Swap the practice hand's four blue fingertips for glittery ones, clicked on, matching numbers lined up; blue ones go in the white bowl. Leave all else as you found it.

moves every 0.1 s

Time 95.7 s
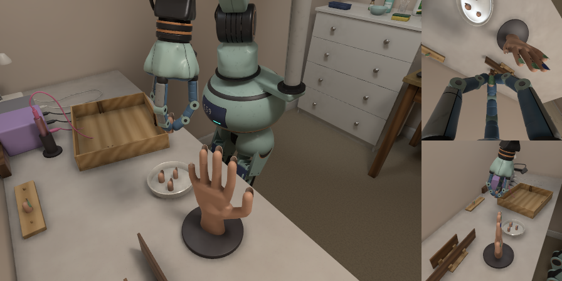C536 R483569358489598481568494427007t500486646i510507646m493504645e507471447

R526507496505497498500
R509514498t501526484i472478475m523484480
R501510500t501523486i475479478m520485483
R500504500t501521488i479481482m517487487
Rt501522488
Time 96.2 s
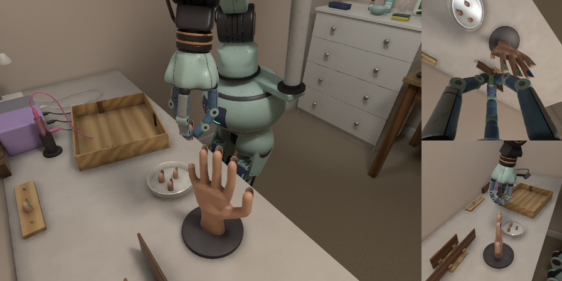C536 R490572357491598485570495429007t500486646i510506646m493504645e509472443

R500500500t501522487
hold
hold
hold
R500510501t501523487i478481482m516488488
R500520501
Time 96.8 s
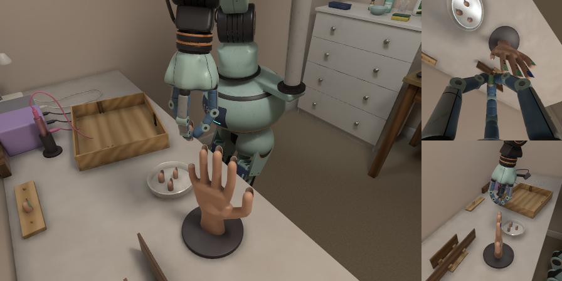C536 R490574357491598485570495429007t500486646i510506646m493504645e508472443

R499522501
R499519502
R500517503
R501515502
R500512501
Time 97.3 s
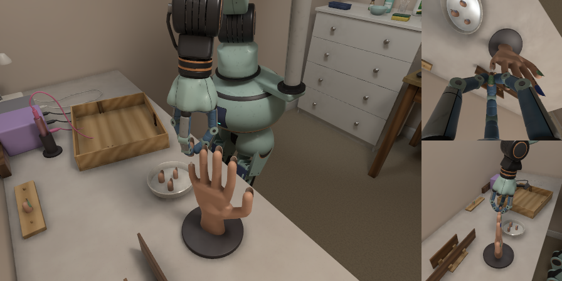C536 R490584358491598485570495429007t500486646i510506646m493504645e507475439

R500510500t501523486i478480481
R500508500
R500508500500501500500
R500507500500503500500t501524486m515488489
R500506500500506500500
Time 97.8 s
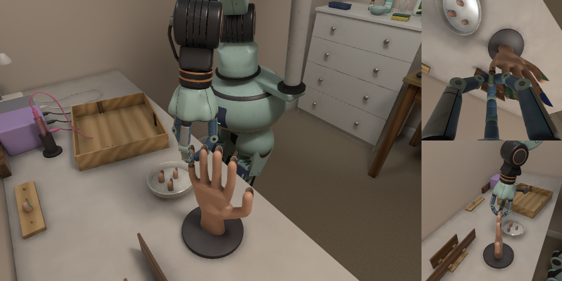C536 R490589358491598485569495428007t500486646i511506646m493504645e507476437

R500507500500507500500t501526484i475479478m518487486
R500508500500507500500t501528481i473477474m521485483
R500509501t501531479i470476471m524484480
R500511501t501529481
Rt501528481
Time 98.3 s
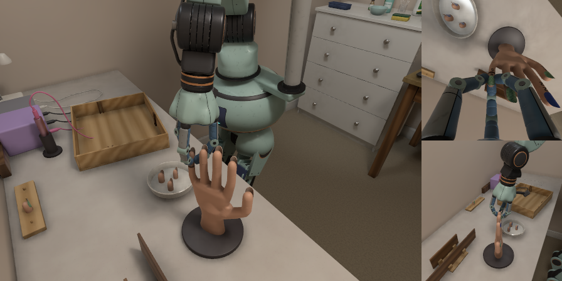C536 R490590358489598485562495422006t500486646i510506646m493504645e507477436

Rt500527483i468481473m530483474
hold
hold
hold
R500510501
hold
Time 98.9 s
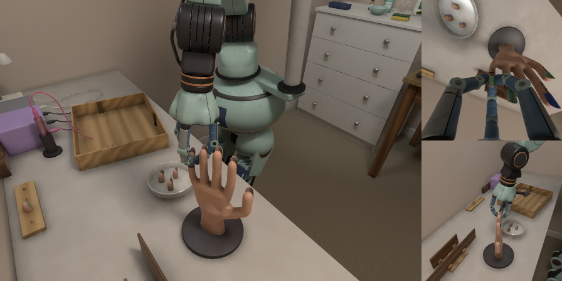C536 R490590358489598485562495422006t500487646i509507646m493504645e507477436

R500511501
hold
R501508501
hold
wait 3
R500504501
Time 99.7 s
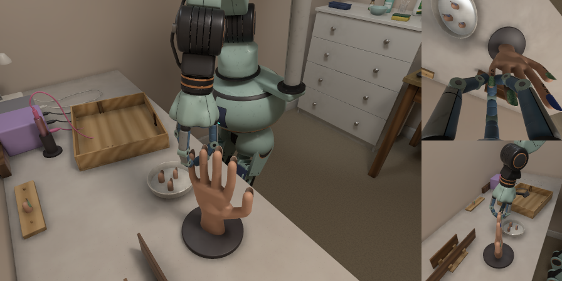C536 R489591358489598485562495422006t500487646i509507646m493504645e507477435

R500500501t500521488i475484481m524486481
R501500501t500507497i491494495m509495495
Rt500499500i501500500m499500500
Rt500497500i502501500m498501500
Rt500496499i503502499m497502499
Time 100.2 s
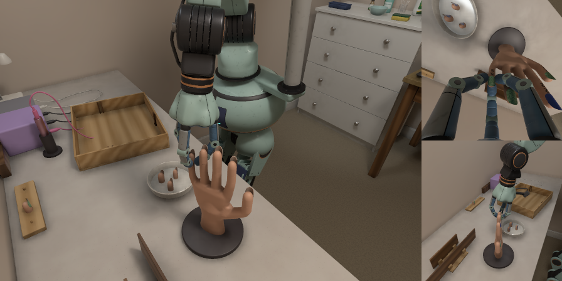C536 R490591358489598486562495422011t500484646i511509646m490506646e507477436

hold
hold
Rt500501500
R500498500501500500500
R499489500503500499500
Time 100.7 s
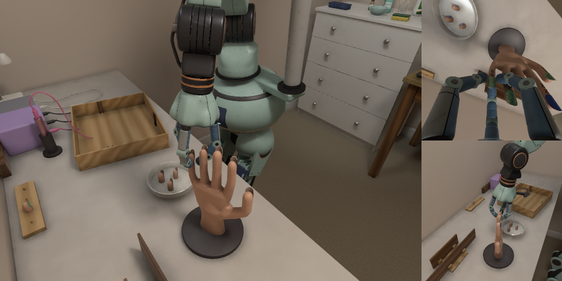C536 R490591358489599486562496422016t500482645i513510645m488507645e507477436

R499479499504500497500
R499473499505500496500t500499501i502500501m497502501
R500471500506500495500i503500501m496502501
R501470498507501495500t500499501m496502501
R505471496506504495500t500498501i503500501m496502501
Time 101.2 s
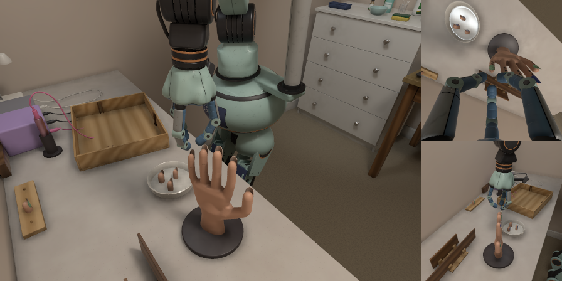C536 R490577358497600496561499421020t500482646i515510646m485509646e507476437

R518481488504512497500t500498500
R531491479502520498500t500497500i502501500m498501500
R537498475501524499500
R535500477500523500500i502501500m499501500
R527500483500518500500
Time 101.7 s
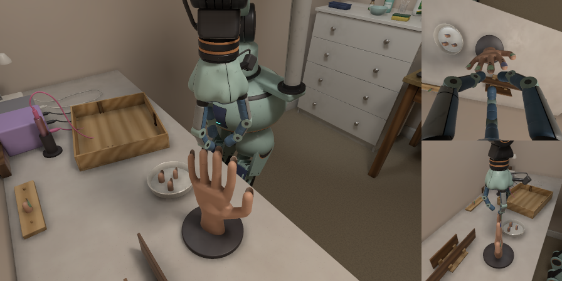C536 R505571348500600500531500405026t500478647i518511646m482510646e512480430

R518500489500512500500i501500500
R509500494499506499500m499500500
R503500498
R500500500
R500500500500500500500
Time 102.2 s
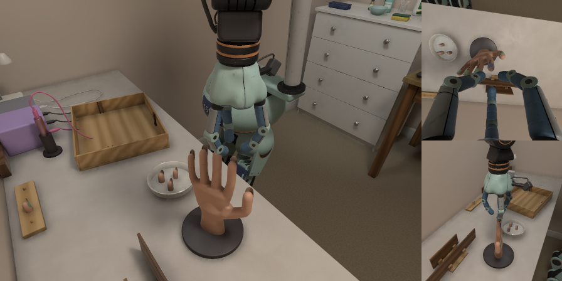C536 R510571345500600500520500402027t500478647i519511647m481511646e513482428

hold
hold
hold
R500511501
R501521502500499500500
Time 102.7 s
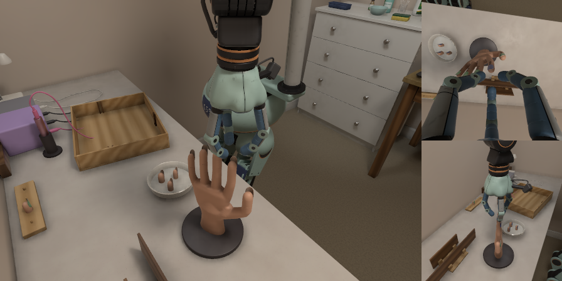C536 R510574345500600500520500402027t500478647i519511647m481511646e513482427

R501525502
R500523500t500505500i496498500m504498500
R500521500
R500518500t500505500i496498500m504498500
R500511500t500505500i496498500m504498500
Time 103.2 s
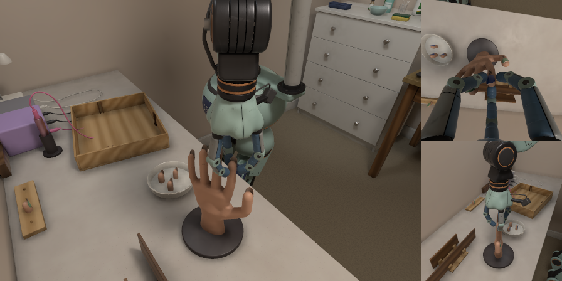C536 R510585346500600500521500402019t500483647i515509647m485509646e513485424

Rt500500499i496498500m504498500
Ri496497500m504497500
Ri500500499m504497500
Rt500504499i495497498m504498498
Rt500513495i485492492m513493492
Rt500517493i480489488m518490488
Rt500515492
R500499500
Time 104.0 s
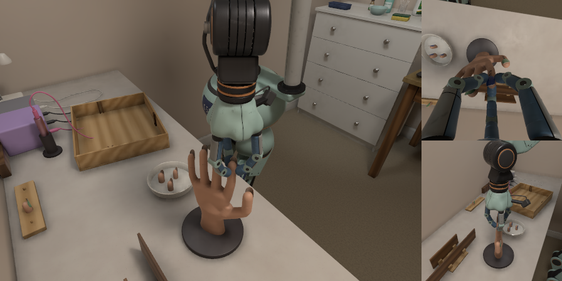C536 R510585345500600500521500402012t500485646i512507646m489506646e513485424

R500495500
R500490500t500514493
R500484500t500516492i479487486m520489487
R500480500t500518490i477486483m522487484
R500475501t500516491i479486485m520489486
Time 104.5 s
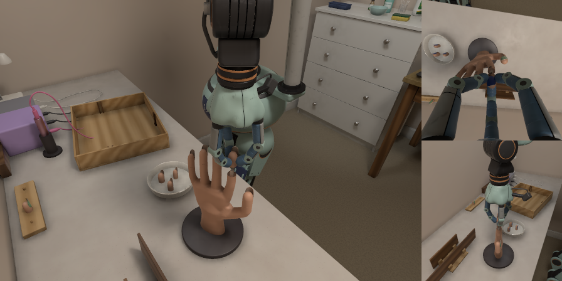C536 R510578346500600500521500402011t500485646i512507646m489505646e513483426

R500471503499500500500t500514493i482488488m517491489
R501477518494500501500
R501489535490499501500m517492489
R498504546488498501500t500515492i481487487m518491488
R492518548489497502500t500517491i479486485m521490486
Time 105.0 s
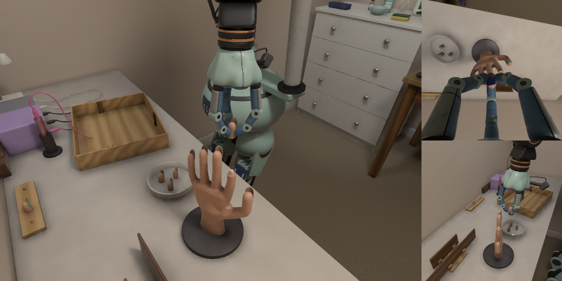C536 R509573360498599484523485404011t500485646i512507646m489505646e514471444

R485528545491497503500t500515492i481487487m518491488
R480532540495498503500t500517491i479486485m520490486
R476533537497498502500t500519490i477484483m523489484
R474535535499498502500t500520489i475484482m524488483
R472535533500498503500
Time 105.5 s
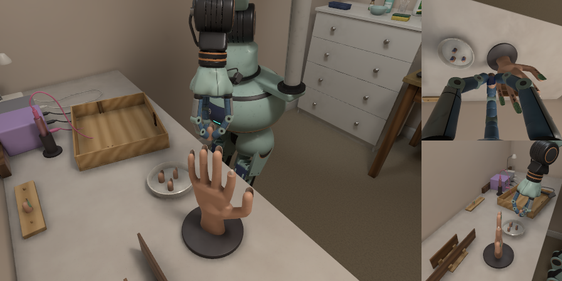C536 R497591381494597476528479406011t500485646i512507646m490505645e511467455

R471536530500498503500
R468535526501498503500
R465536523503499503500
R463534515505499502500
R463531509505499501500
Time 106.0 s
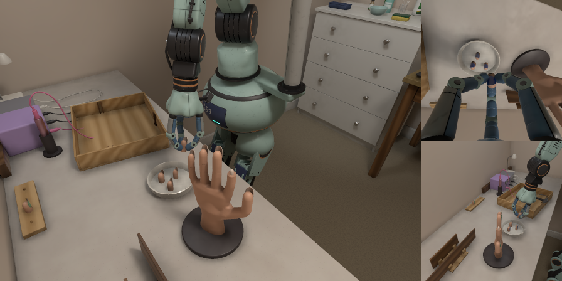C536 R480610393492598480532484407011t500485646i512507646m490505645e501472447

R469524505504499501500i476483481m524489483
R478515503503499501500
R488507502
Rt500514493i482486488m517493490
Ri483487488
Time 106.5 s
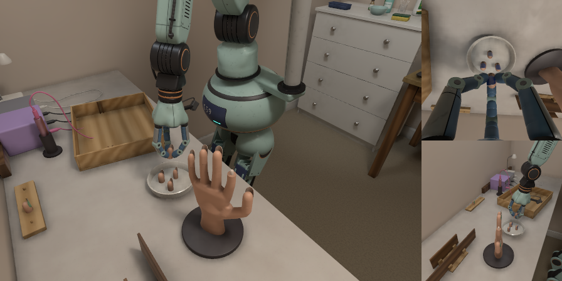C536 R472615395491598483533487406011t500485646i512507646m490506645e494477442

hold
hold
R497511494504500498500
R493522488507500497500
R492528486508500497500
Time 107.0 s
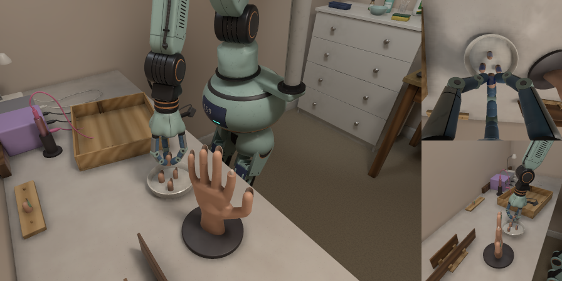C536 R470622392494599490533493406011t500485646i512507646m490506645e491481436

R494529489506500497500
R497528494503500498500
R498525498501500499500
R499521500
R500517500t500511495i486490492m513495493
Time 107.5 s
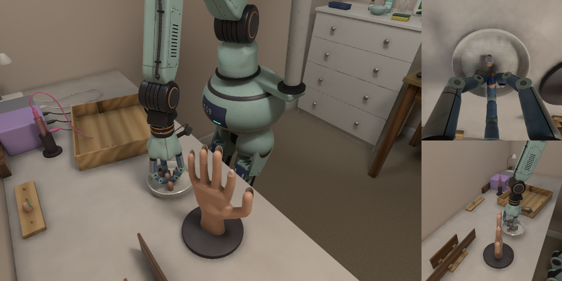C536 R468635390497600495533496406011t500485646i512507646m490506645e486493426

R500510500t500504499i495496498m504498498
R500504500t500499500i501500500m499500500
Rt500497500i503501500m497502500
Rt500495499i504502499m496502499
Rt500493499i506504499m492505500
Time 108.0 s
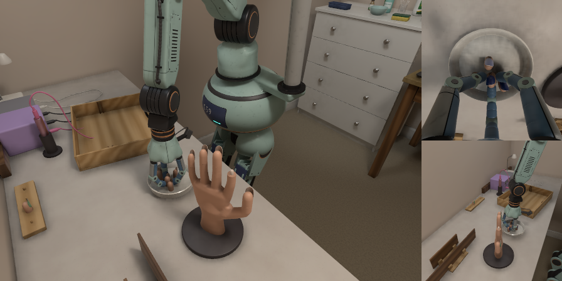C536 R468637390497600495533496406020t500480646i516509646m486508645e485495424

Rt500496500
hold
Rm498501501
hold
hold
R500487500
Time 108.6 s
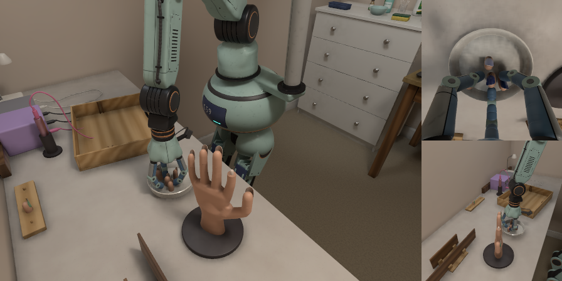C536 R468637390497600495533496406030t500477646i520512646m480511647e485495425

R499474499500501500500m501500500
R490469497498502501500t500504498i495497498m506496497
R479471495497504502500t500502500i498499500m501499500
R465479490494506504500t500505498i493496497m507496497
R454489486492508505500t500499501i501500501m498501501
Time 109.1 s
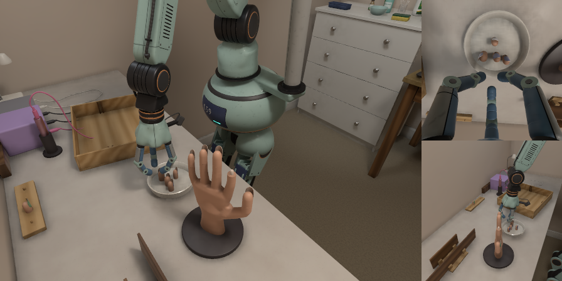C536 R459623387493599489527492404023t500480645i517510645m483509645e486486433

R449495485493509505500t500504499i495497498m506497498
R448497485494509505500t500497502i503502502m497502502
R449498485494508504500t500498501
R449498485495508504500
R447498485495509503500
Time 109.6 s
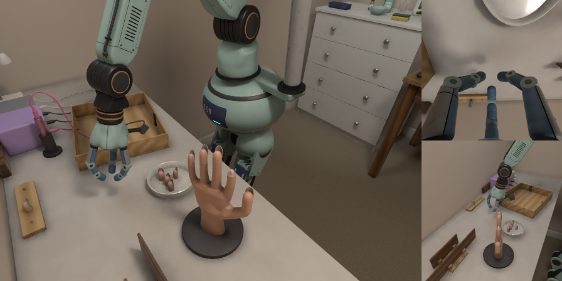C536 R431621379483597481513483402025t500479646i518510646m483510647e476492433

R448499485496509503500
R448499484496509503500
R449500484497509502500
R448500484498509500500
R448501484500509499500
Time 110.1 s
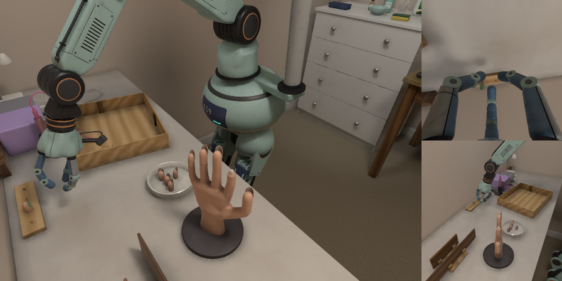C536 R403620371478595479497477403026t500479647i518511646m482510647e465505431

R449503484503509497500
R453505485505508495500
R463504488505506495500
R475502492504504496500
R487500496
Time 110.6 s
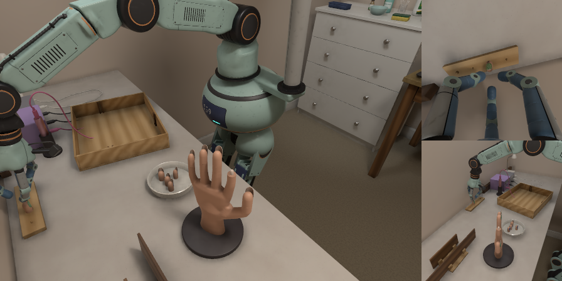C536 R382622365485598489483486402026t500479647i518511646m482510647e454533426

hold
hold
hold
hold
R501509500
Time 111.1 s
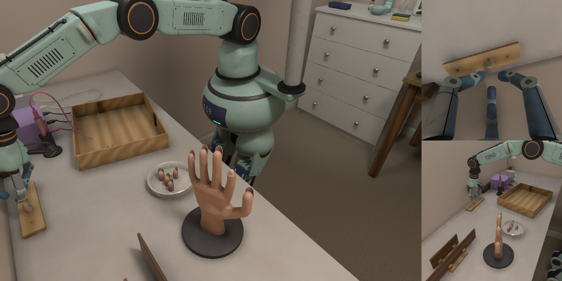C536 R380622365484598489483486402026t500479647i518511646m482510647e453535426

R503518501
R502522501
R501520501t500505500i496498500m505497500
R500518501
R500515500t500505500i496498500m505497500
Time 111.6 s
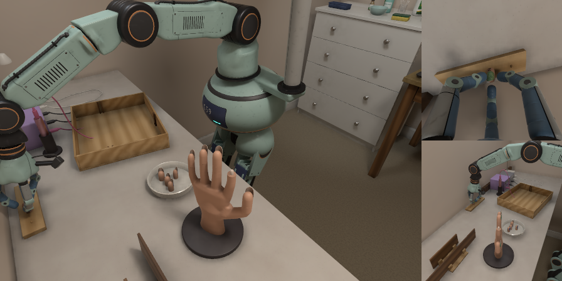C536 R381632365484598489483486402020t500482647i516510646m485509647e453540425

R500509500t500505500i496497500m505497500
Rt500499500i496497500m505497500
Rt500501499i499499499m502499499
Rt500509496i490494494m511494493
Rt500518491i481489487m520489486
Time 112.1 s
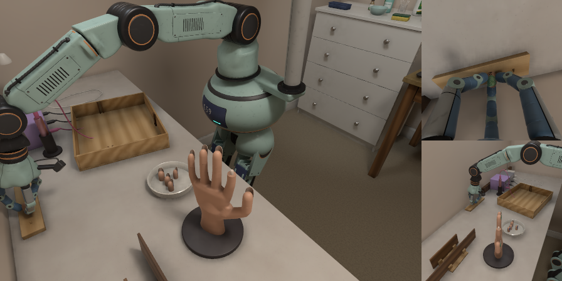C536 R381634365484598489483486402014t500484646i514508646m489506647e452541425

Rt500522488i474485482m525486481
hold
Rt500516491i478486484m521490486
R500499500t500515492i479486486m520491488
R500492500t500517491i477485484m522490486
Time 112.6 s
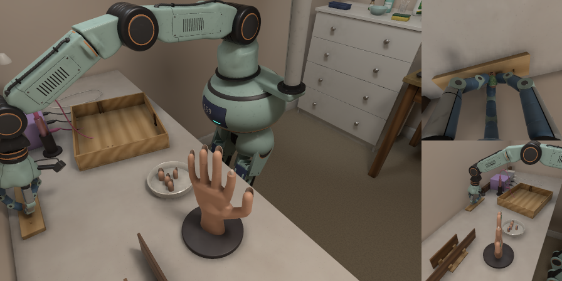C536 R381634365484598489483486402011t500487646i513509646m490504645e452541425

R501483500t500517490i477484483m523490485
R504472500
R508466499499500500500
R520465492497498502500
R532469483495497503500
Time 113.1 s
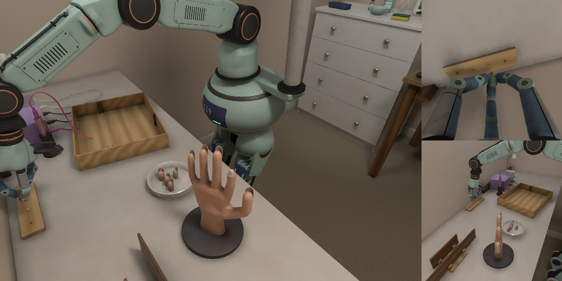C536 R385620364483598486484484403010t500487645i513508646m490505645e456526426

R541471477494496504500
R543474477494496503500i477483482m523491485
R545474478494495502500
R546475481495495501500
R548476485497495501500m523491485
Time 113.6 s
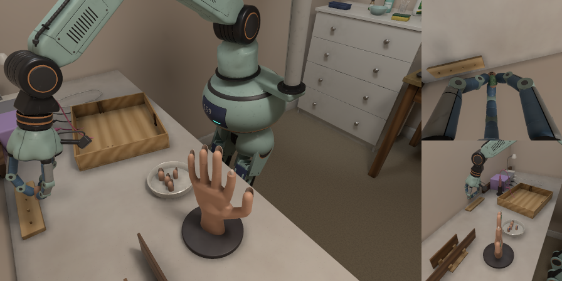C536 R408605351479594474493472404010t500487645i513508646m490505645e470505426

R549476486498495500500
R549476488499495499500
R549476489499495499500t500520488i473481479m526490482
R550476490499495499500t500522486i471480475m529488478
R550477491500495498500t500525484i468478472m531486475
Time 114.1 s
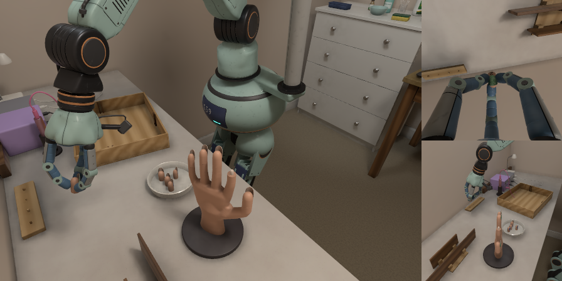C536 R435592344481593470502470405010t500487645i513508646m491505645e485491429

R550477492500495498500t500522486i471480475m528488479
R550477492500495498500t500524485i468478472m531487476
R550478494501495498500
R551479495502495498500
R551479495502495498500
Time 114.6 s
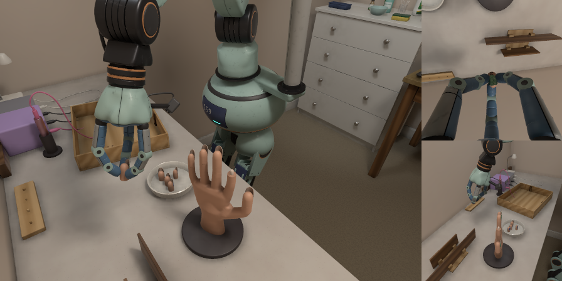C536 R463580340486594469510470405010t500487645i513508646m491505645e498482432

R551480497503495498500
R552481499504496498500
R552483501505496498500
R553486505508495499500
R552488508510495499500
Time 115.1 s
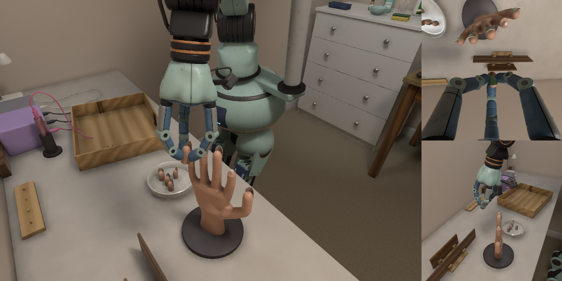C536 R491571340491597477517478404010t500487645i513508646m491505645e509477435

R549492510511496499500t501524485m531488477
R542498510510497499500
R527507506506498499500
R510514502503499499500
R501512501t501522487i470479475m528490480
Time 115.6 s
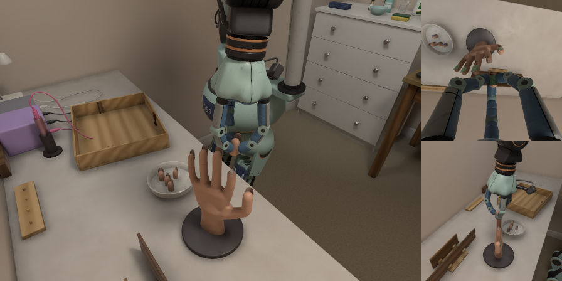C536 R510571344493599490522491403010t500487645i513508646m491505645e515478432

Rt501516491i476482482m522494487
R500500500t501516491
Rt501517491i474482480
Rt501517491i474482479
hold
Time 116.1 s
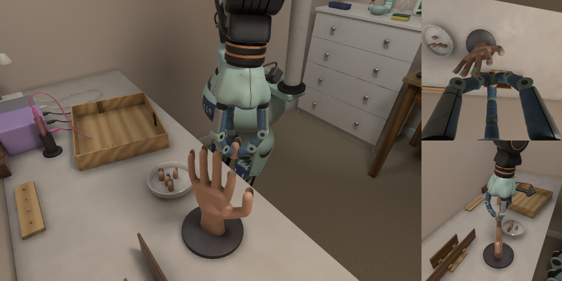C536 R510573344493599490522492403010t500487646i514508646m491506645e515479431

hold
R499510502
R499520504
R499522503
R500518501t501517490i473482478m521494487
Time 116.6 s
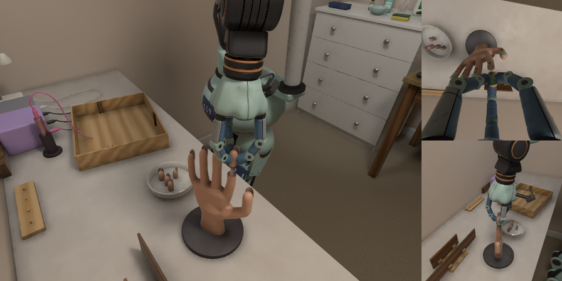C536 R509579345493599490522492403010t500487646i514508646m491505645e515480430

R500513501
R500509500500499500500
R500507500499496500500t501517491m521494488
R500507500500493500500t501517490i472482477m521494487
R500508500500491500500t501520488i469480474m524492484
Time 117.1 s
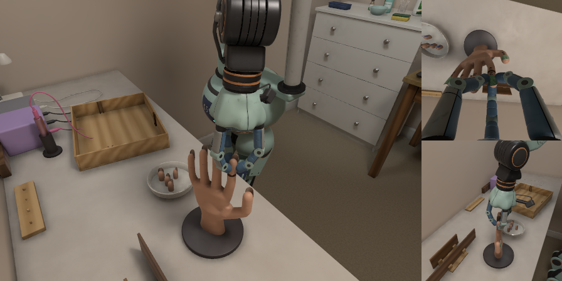C536 R509584346494599489527491404010t500487645i514508646m491506645e514481429

R500509499500491500500t501522487i467479471m527490481
R500510500t501524485i467478470m529488478
R500511499t501524485
R500508499t501523485i467479471m529489479
Rt501524485
